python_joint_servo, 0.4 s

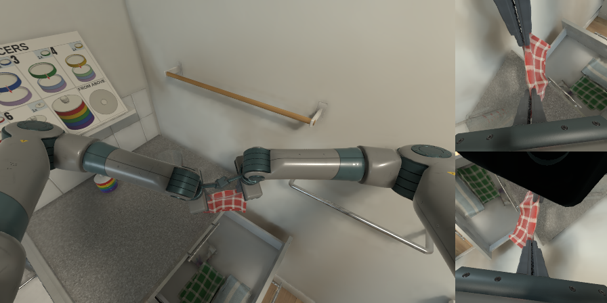R joints 78 17 -98 108 51 -74 -17, 597 51 1074, 38 18 -91, 82 38 42, 2. L joints 78 42 -109 127 36 -74 30, 560 169 1043, 47 -5 -88, -82 -39 -42, 4. Torso joints 940. Base. Head 10 42. Camera 139 16 1671, 73 13 -67, 17 -99 0
right.servo_j([1.353, 0.291, -1.705, 1.881, 0.891, -1.297, -0.305])
right.gripper.move(0.002)
left.servo_j([1.363, 0.726, -1.898, 2.209, 0.636, -1.287, 0.527])
left.gripper.move(0.004)
torso.move(0.940)
base.move(0.000, 0.000, 0.000)
head.move(0.173, 0.734)

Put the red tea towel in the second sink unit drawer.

right.servo_j([1.348, 0.324, -1.739, 1.921, 0.897, -1.205, -0.467])
right.gripper.move(0.000)
left.servo_j([1.284, 0.660, -1.877, 2.277, 0.583, -1.496, 0.757])
left.gripper.move(0.000)
head.move(0.171, 0.734)
